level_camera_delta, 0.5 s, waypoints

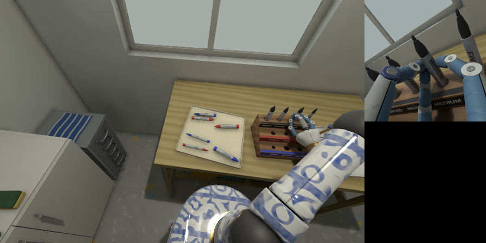R 525 591 488, -9 -4 100, 47 88 8, 12, tips 0 -8 147, 22 14 147, -7 3 146. Base. Camera 751, 0 79 61, 100 0 0

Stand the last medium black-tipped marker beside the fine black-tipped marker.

R500504500500500500488t500497500i496497498m498502499 B500500500
